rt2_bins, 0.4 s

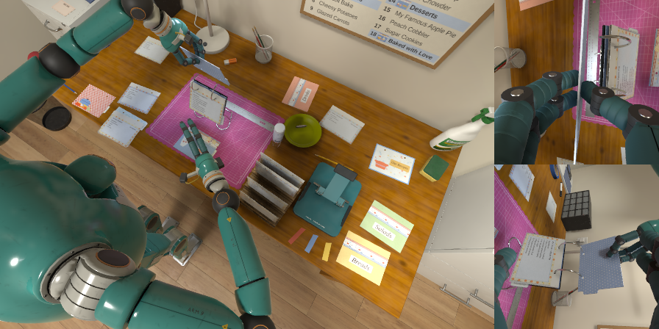R 392 -128 284, 45 88 -15, 17 8 98, 119, tips 0 -69 146, 12 68 147, -12 68 147. L 626 16 332, 36 -28 -89, -93 1 -38, 0, tips 0 10 145, 12 -3 146, -12 -2 147. Base. Camera 218 -458 948, 28 20 -94, 55 -83 -1

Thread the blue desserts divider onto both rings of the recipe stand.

0 128 128 128 128 128 128 13 128 128 128 128 128 128 128 128 128 125 127 128 129 128 129 255 128 128 128 128 128 128 128 128 128 128 128 128
